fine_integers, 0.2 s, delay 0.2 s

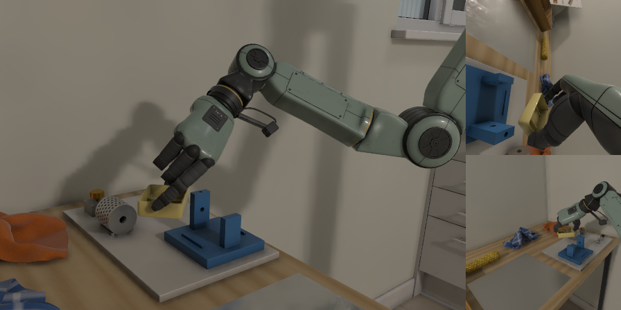R 686 -197 122, 53 -31 -79, 52 86 0, 55, tips 19 5 149, 19 103 150, 8 54 76, -14 52 68. Camera 941 471 378, -47 -84 -26, -88 48 5
68608,-19728,12182,6683,24033,-2259,5462,1949,482,14889,1928,10326,15029,803,5382,7575,-1359,5153,6750

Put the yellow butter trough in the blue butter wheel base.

66146,-19335,13133,10154,22935,-3489,3954,1976,2164,14888,2048,8668,14994,797,5400,7633,-1355,5070,6805
